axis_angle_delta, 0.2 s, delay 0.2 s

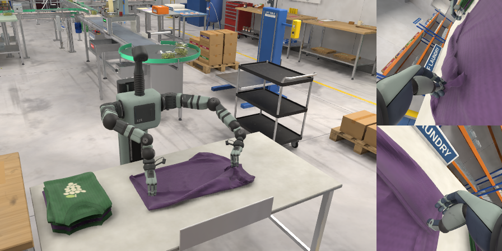R 649 -173 844, -1 -1 -100, 95 -30 0, 30, tips 13 18 104, 17 61 105, 3 60 105, -10 61 102. L 653 342 859, 34 -20 -92, -57 74 -37, 0, tips 11 -44 103, 19 -47 107, 4 -31 101, -11 -38 102. Base. Camera 1994 -744 1925, -78 45 -43, 49 87 2

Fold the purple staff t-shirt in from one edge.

right position: 0.0 0.1 -2.0; rotation: -0.11 0.12 -0.99 0.5; thumb: 0.0 0.0 0.0; index: 0.0 0.0 0.0; middle: 0.0 0.0 0.0; ring: 0.0 0.0 0.0
left position: 0.0 0.0 0.0; thumb: 0.6 -2.8 -1.6; index: -0.3 2.3 -1.1; middle: 0.1 0.2 -0.1; ring: 0.0 -0.1 0.0
base: 0.0 0.0 0.0
